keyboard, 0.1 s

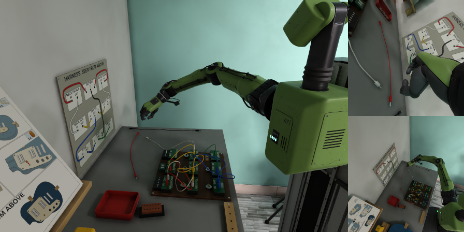R -168 492 1144, -48 86 17, -59 -17 -79, 9, tips 17 30 106, 18 65 107, 6 44 74, -10 40 66. Base. Camera 1412, -1 38 92, 100 2 0

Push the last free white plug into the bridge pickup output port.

> f11
